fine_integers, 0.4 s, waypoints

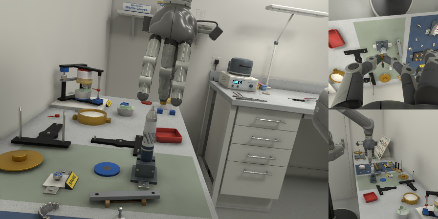R 463 -50 1066, -2 8 -100, -23 97 8, 3, tips 0 -17 175, 30 111 168, 0 10 177, -30 111 167. Camera 293 502 1181, 28 -92 -26, -94 -32 13
46347,-4953,106632,3623,-31066,-1232,339,0,-1679,17542,3034,11057,16759,0,990,17749,-3034,11107,16704

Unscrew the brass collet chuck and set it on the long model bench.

45645,-5666,105754,-8918,-30303,-1185,0,0,-1381,17414,3034,11062,16754,0,490,17488,-3034,11111,16698
